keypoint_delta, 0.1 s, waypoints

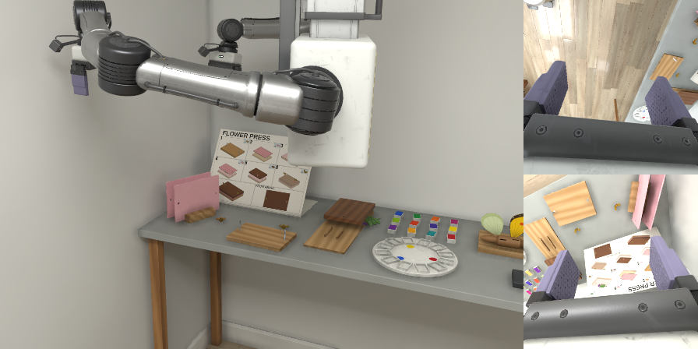R -126 264 1805, -14 99 -10, -84 -6 55, 84. L -421 213 1388, -3 100 7, 40 -5 92, 94. Base. Camera 774, 0 30 95, 100 -1 0

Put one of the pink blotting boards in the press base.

R489551533454493500517497466 L500500500 B500500500
